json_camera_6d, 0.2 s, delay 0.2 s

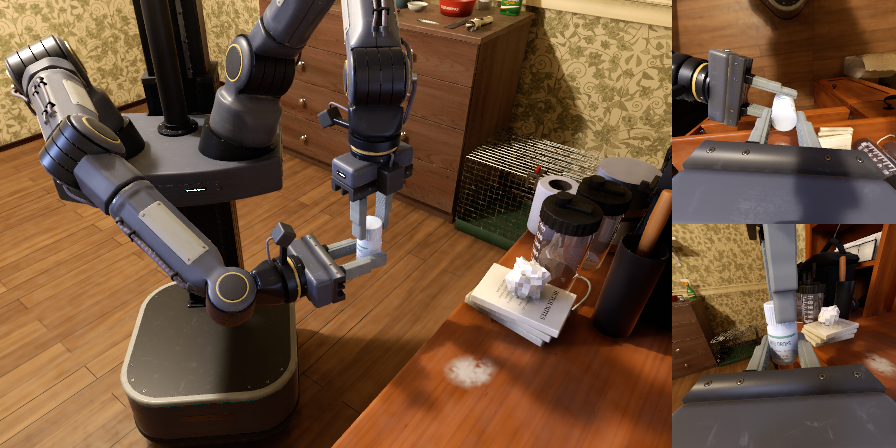R 54 43 792, 89 -26 37, 46 51 -73, 35. L 51 1 760, 0 82 58, 78 -37 51, 34. Camera 591, 0 -82 -58
{"right": {"position": [0.054, 0.043, 0.792], "rotation": [0.001, -0.818, -0.575, 0.455, 0.512, -0.728], "gripper": 0.035}, "left": {"position": [0.051, 0.001, 0.760], "rotation": [-0.626, -0.449, 0.637, 0.780, -0.366, 0.508], "gripper": 0.034}}

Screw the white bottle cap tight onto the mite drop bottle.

{"right": {"position": [0.054, 0.041, 0.792], "rotation": [0.002, -0.818, -0.576, 0.469, 0.509, -0.721], "gripper": 0.000}, "left": {"position": [0.050, 0.003, 0.760], "rotation": [-0.538, -0.482, 0.691, 0.843, -0.312, 0.438], "gripper": 0.025}}
